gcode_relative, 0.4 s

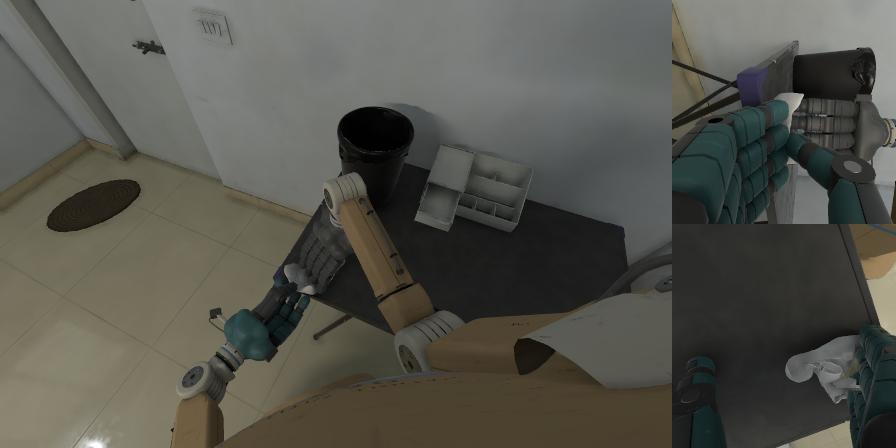R 463 -179 772, 2 1 -100, -27 96 1, 156, tips 0 -96 181, 43 94 183, 14 94 183, -14 94 183, -43 94 183. L 406 -17 771, 56 -81 -17, 9 -14 99, 0, tips 0 14 180, 43 -5 184, 14 -5 184, -14 -5 184, -43 -5 184. Camera 86 -25 1488, 55 -21 -81, -35 -94 0

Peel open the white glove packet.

T1 G91 G1 X10.1 Y-23.4 Z-1.6
